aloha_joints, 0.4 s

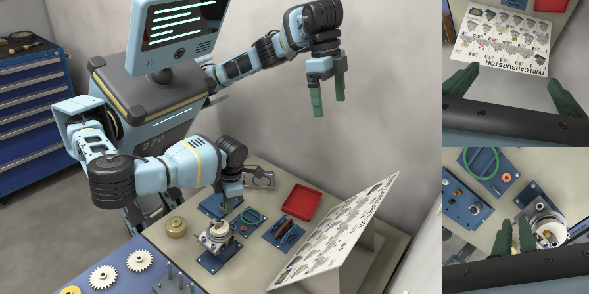R joints 130 23 -99 104 -81 83 22, 462 -55 133, 0 1 -100, 85 -53 0, 12. L joints 153 9 -84 44 -85 106 -144, 622 125 473, 32 0 -95, 0 100 0, 110. Torso joints 384. Base. Camera 894 -598 833, -54 62 -57, 74 67 3
[2.664, 0.158, -1.471, 0.765, -1.486, 1.858, -2.507, 1.00, 2.268, 0.395, -1.724, 1.822, -1.416, 1.445, 0.387, 0.11, 0.384, 0.000, 0.000, 0.000]

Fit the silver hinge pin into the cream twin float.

[2.663, 0.159, -1.471, 0.768, -1.486, 1.857, -2.506, 1.00, 2.120, 0.294, -1.792, 1.786, -1.566, 1.353, -0.054, 0.11, 0.384, 0.000, 0.000, 0.000]
